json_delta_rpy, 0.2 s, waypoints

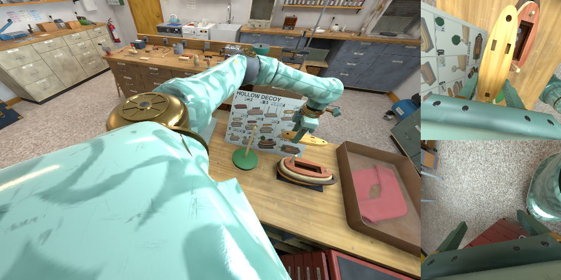R 16 -341 734, -37 -26 -89, 9 94 -31, 110. L 554 333 1039, -1 0 -100, -64 -77 0, 52. Base. Head 69 48. Camera 62 73 1482, 24 62 -75, 93 -36 0

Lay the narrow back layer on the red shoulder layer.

{"right": {"position": {"x": -0.4, "y": 0.2, "z": 0.7}, "rotation": {"roll": 0.2, "pitch": -0.4, "yaw": 0.0}}, "left": {"position": {"x": 1.0, "y": -0.9, "z": -13.9}, "rotation": {"roll": -0.1, "pitch": -0.3, "yaw": 0.0}, "grip": 0.38}, "base": {"forward": 0.5, "left": 0.2, "turn_left": 0.0}, "head": {"pan": -0.7, "tilt": 0.1}}
